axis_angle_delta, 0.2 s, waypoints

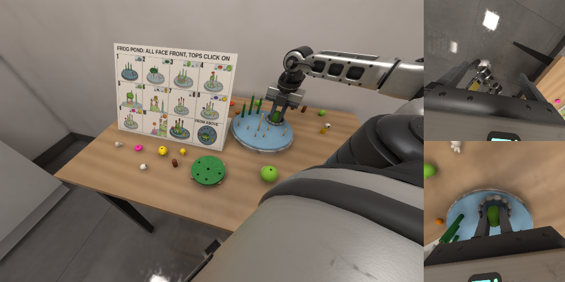R 305 -542 44, 1 -1 -100, -96 -28 0, 19. L 380 310 133, 0 0 -100, 70 -71 0, 110. Base. Head -40 47. Camera 102 -51 404, 53 -44 -73, -64 -77 0

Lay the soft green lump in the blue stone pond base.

right position: 0.0 0.0 0.0; rotation: 0.59 0.54 0.61 0.6; gripper: 2.7
left position: 0.0 0.0 0.0
base: 0.0 0.0 0.0
